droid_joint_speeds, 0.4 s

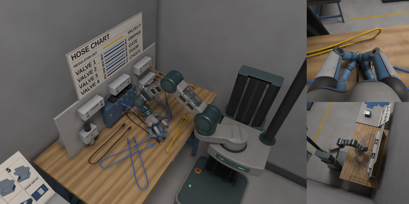R joints 66 27 51 94 -32 80 -8, 180 -377 23, 13 72 -68, 61 -59 -52, 10, tips 0 -11 151, 6 0 148, 0 18 154, -18 0 154. Torso joints 580. Base. Camera 967 29 1146, -62 -38 -69, -53 85 1

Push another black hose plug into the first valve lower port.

[-0.09, 0.19, -0.14, -0.05, -0.49, 0.20, 0.43, 1.00, 0.000, 0.000, 0.000, -0.003, 0.000, 0.000, 0.000, 0.000, 0.000, 0.000, 0.000, 0.000, 0.000, 0.000, 0.000, 0.000]
